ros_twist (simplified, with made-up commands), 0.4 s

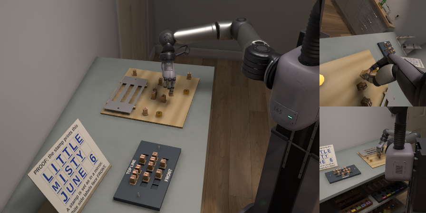R 173 -474 80, 0 0 -100, 61 79 0, 4, tips 13 27 104, 13 49 106, 6 37 56, -8 34 51. Base. Camera 1001 448 935, -51 -61 -61, -77 64 0

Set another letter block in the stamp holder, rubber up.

twist: {linear: {x: 0.252, y: 0.055, z: 0.003}, angular: {x: -0.01, y: 0.01, z: -1.45}}
gripper: {position: 0.000}
thumb: {thumb_x: 0.000, thumb_y: 0.000, thumb_z: 0.000}
index: {index_x: 0.000, index_y: 0.000, index_z: 0.000}
middle: {middle_x: 0.000, middle_y: 0.002, middle_z: -0.008}
ring: {ring_x: 0.000, ring_y: 0.001, ring_z: -0.006}
cmd_vel: {linear: {x: 0.000, y: 0.000}, angular: {z: 0.000}}
